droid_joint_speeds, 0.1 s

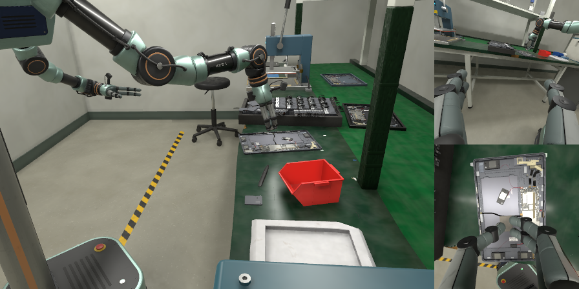R joints 38 11 55 3 -78 120, 660 -372 815, 24 -13 -96, -59 -81 -4, 6, tips 0 -10 145, 12 12 146, -12 13 146. L joints 7 34 46 126 -84 -21, 480 348 820, 51 -86 -9, -85 -51 14, 126, tips 0 75 145, 12 -74 147, -12 -74 147. Torso joints 732. Camera -78 -1029 1191, 56 72 -41, 78 -63 -4

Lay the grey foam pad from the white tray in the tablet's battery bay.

[0.54, -0.16, -0.99, -0.19, 0.14, 0.07, 1.00, 0.000, 0.000, 0.000, 0.000, 0.000, 0.000, 0.000, 0.000, 0.000, 0.00, 0.00, -0.01, 0.00, 0.00, 0.00, 0.00, 0.000, 0.000, 0.000, 0.000, 0.000, 0.000, 0.000, 0.000, 0.000, 0.000]
